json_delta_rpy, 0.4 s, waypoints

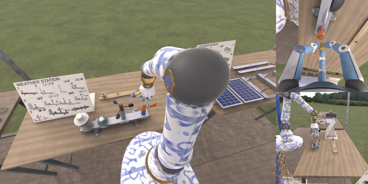R 389 -17 187, 0 -1 -100, 97 -24 0, 14, tips 0 -14 147, 13 8 146, -13 8 147. Base. Head -14 50. Camera 14 132 756, 62 -16 -77, -25 -97 0

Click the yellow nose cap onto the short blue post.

{"arm": {"position": {"x": -9.2, "y": 18.0, "z": 0.1}, "rotation": {"roll": 0.6, "pitch": 0.3, "yaw": 1.4}, "grip": 0.00, "thumb": {"thumb_x": 0.0, "thumb_y": 10.0, "thumb_z": -4.0}, "index": {"index_x": -10.0, "index_y": -6.0, "index_z": -5.0}, "middle": {"middle_x": 10.9, "middle_y": -10.1, "middle_z": -7.0}}, "base": {"forward": 0.0, "left": -0.1, "turn_left": 0.0}, "head": {"pan": 0.1, "tilt": 0.0}}
